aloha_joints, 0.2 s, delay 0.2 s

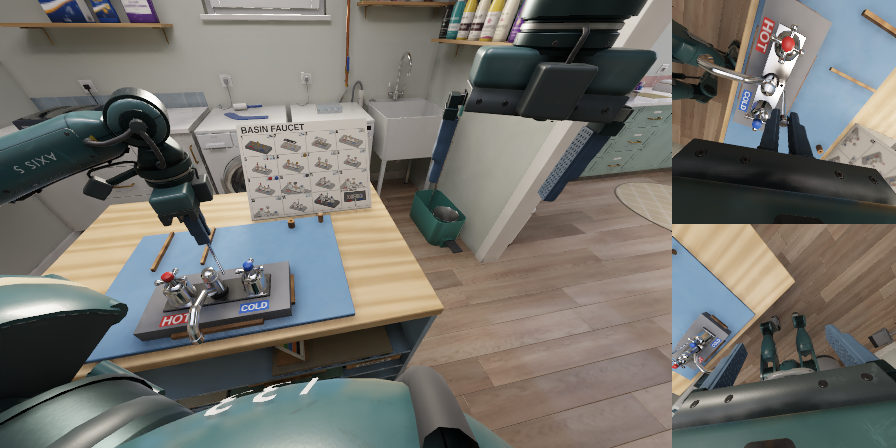R joints 128 25 -93 94 -55 100 -108, 387 -66 358, 0 0 -100, 0 -100 0, 110. L joints 75 88 -58 127 -81 103 -10, 317 368 196, 1 0 -100, 76 65 1, 13. Torso joints 413. Base. Camera 108 28 490, 71 25 -66, 33 -94 0
[1.300, 1.537, -1.016, 2.213, -1.412, 1.802, -0.178, 0.11, 2.226, 0.431, -1.626, 1.648, -0.955, 1.738, -1.889, 1.00, 0.413, 0.000, 0.000, 0.000]

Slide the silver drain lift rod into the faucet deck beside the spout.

[1.296, 1.573, -1.012, 2.240, -1.391, 1.795, -0.103, 0.07, 2.227, 0.431, -1.626, 1.649, -0.956, 1.738, -1.888, 1.00, 0.413, 0.000, 0.000, 0.000]
